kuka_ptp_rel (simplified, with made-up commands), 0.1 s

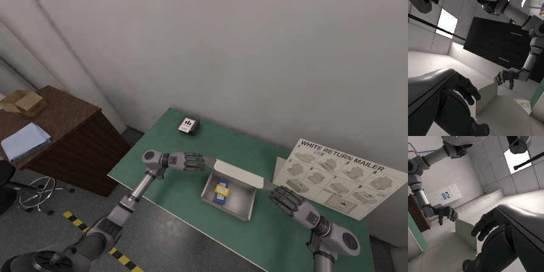R joints 5 22 81 -60 82 62, 451 -172 1064, 42 80 -43, -23 55 80, 43, tips 15 18 124, 23 75 125, 5 76 125, -13 76 121, -34 76 109. L joints -1 21 89 -60 74 62, 437 158 1064, 48 -76 -43, 17 57 -81, 43, tips 15 -18 124, 23 -76 126, 5 -76 126, -13 -76 122, -34 -77 109. Torso joints 545. Base. Camera 225 32 1649, 52 25 -81, 44 -90 0

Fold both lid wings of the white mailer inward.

R: PTP_REL {A1 2.36, A2 1.31, A3 -1.64, A4 -1.73, A5 2.88, A6 2.73}
R: GRIP(42.6)
L: PTP_REL {A1 2.08, A2 1.80, A3 -1.17, A4 -1.24, A5 2.54, A6 3.27}
L: GRIP(42.7)
